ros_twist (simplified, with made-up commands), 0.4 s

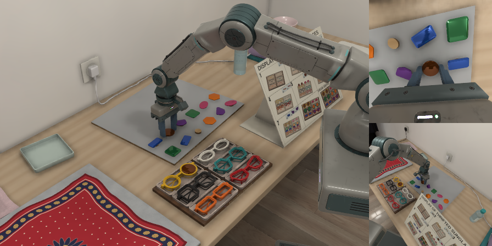R 673 -138 807, 0 0 -100, 47 88 0, 44. Base. Camera 284 1004 1719, 22 -78 -59, -97 -26 -2

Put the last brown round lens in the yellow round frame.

twist: {linear: {x: -0.003, y: 0.008, z: 0.033}, angular: {x: 0.00, y: 0.00, z: 0.00}}
gripper: {position: 0.033}
cmd_vel: {linear: {x: 0.000, y: 0.000}, angular: {z: 0.000}}
